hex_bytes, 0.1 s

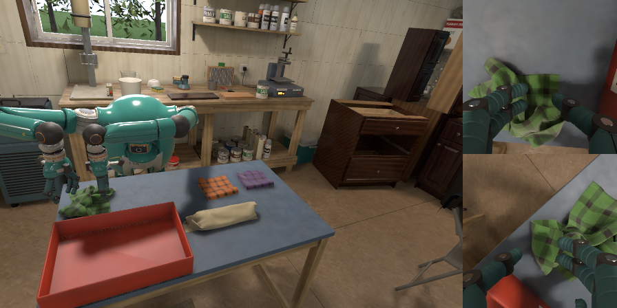R -527 599 726, -1 100 0, 25 0 97, 43, tips 0 -31 146, 12 29 147, -12 29 147. L -415 614 782, -1 100 3, 42 3 -91, 30, tips 0 24 146, 12 -23 147, -12 -23 147. Base. Camera 689, 5 46 89, 99 -11 0

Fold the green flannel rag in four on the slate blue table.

8008008127F57F880FACA80080F7F98008008008007F18047F980280F800800800C3C800800800800800800800800800800800800
